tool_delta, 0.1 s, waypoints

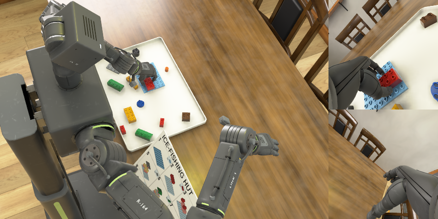R 300 1181 522, 0 100 0, 93 0 36, 81, tips 13 -10 103, 18 89 104, 3 90 105, -11 90 102, -24 88 86. L -13 1586 1007, 1 100 1, -91 1 -41, 15, tips 13 -20 104, 14 -57 105, 6 -38 53, -9 -36 47, -18 -35 43. Base. Camera 2377, 3 88 48, 100 -3 0

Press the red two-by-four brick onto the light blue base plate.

R500501501 L501501515500500500486t503468487i504531486m500500500r500500500l500500500 B500500500
